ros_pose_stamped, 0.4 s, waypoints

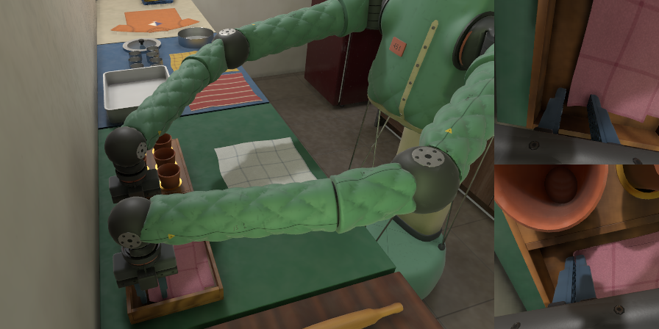R 1011 44 29, 0 0 -100, -99 16 0, 2. L 1047 277 27, 0 0 -100, -99 16 0, 30. Base. Camera 1078 771 709, -35 -71 -61, -90 44 0
right_pose: {position: {x: 1.0111, y: 0.0442, z: 0.0292}, orientation: {x: 0.649, y: -0.761, z: -0.002, w: 0.000}}
right_gripper: {position: 0.0018}
left_pose: {position: {x: 1.0467, y: 0.2773, z: 0.0267}, orientation: {x: -0.649, y: 0.761, z: 0.002, w: 0.000}}
left_gripper: {position: 0.0301}
base: {forward: 0.0000, left: 0.0000, turn_left: 0.000}

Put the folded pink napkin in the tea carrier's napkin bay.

right_pose: {position: {x: 1.0114, y: 0.0442, z: 0.0283}, orientation: {x: 0.649, y: -0.761, z: -0.002, w: 0.000}}
right_gripper: {position: 0.0298}
left_pose: {position: {x: 1.0475, y: 0.2773, z: 0.0256}, orientation: {x: -0.650, y: 0.760, z: 0.002, w: 0.000}}
